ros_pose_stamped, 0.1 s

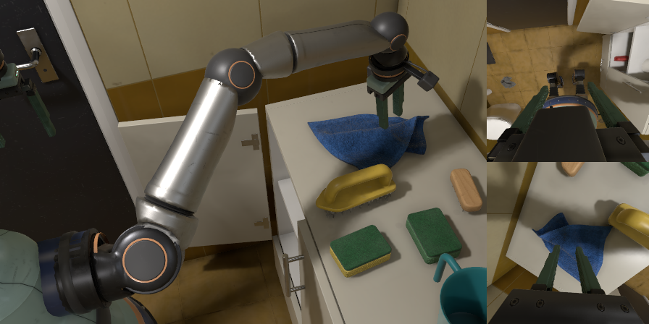R 317 -729 947, 8 -17 -98, -45 87 -19, 31. L 346 -37 1084, 0 0 -100, 0 -100 0, 80. Camera -378 -351 1686, 67 -6 -74, -21 -97 -11
right_pose: {position: {x: 0.3166, y: -0.7292, z: 0.9468}, orientation: {x: -0.235, y: 0.967, z: -0.094, w: 0.021}}
right_gripper: {position: 0.0314}
left_pose: {position: {x: 0.3457, y: -0.0370, z: 1.0841}, orientation: {x: 1.000, y: 0.001, z: -0.001, w: 0.000}}
left_gripper: {position: 0.0800}

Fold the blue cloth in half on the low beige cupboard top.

right_pose: {position: {x: 0.3037, y: -0.7042, z: 0.9541}, orientation: {x: -0.180, y: 0.983, z: -0.044, w: 0.015}}
left_pose: {position: {x: 0.3458, y: -0.0371, z: 1.0841}, orientation: {x: 1.000, y: 0.001, z: -0.001, w: 0.001}}
